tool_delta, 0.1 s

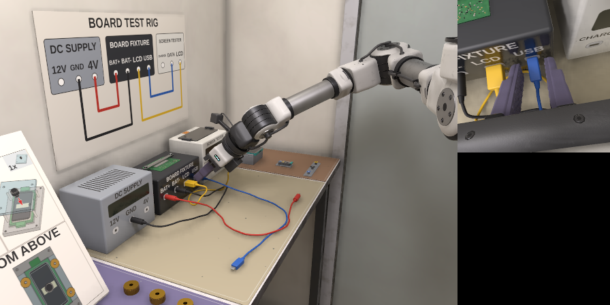R -71 379 955, -63 71 32, 44 -1 90, 26. Base. Camera 430, 0 32 95, 100 0 0

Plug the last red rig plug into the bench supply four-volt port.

R500500499500500500500 B500500500
